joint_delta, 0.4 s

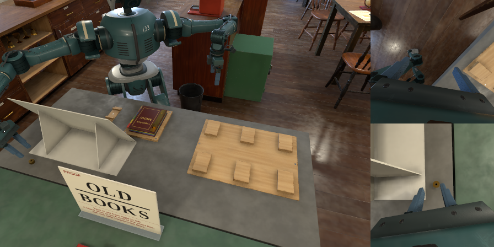R joints 80 76 -89 57 -60 80 93, 456 -557 59, 20 41 -89, 89 -45 -1, 40. L joints 82 84 -71 127 96 -100 -62, 330 349 139, -1 0 -100, 97 -26 -1, 110. Torso joints 348. Base. Camera 1318 -189 820, -69 27 -67, 35 94 1

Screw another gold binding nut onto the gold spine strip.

R488476502474513490491500 B500500500
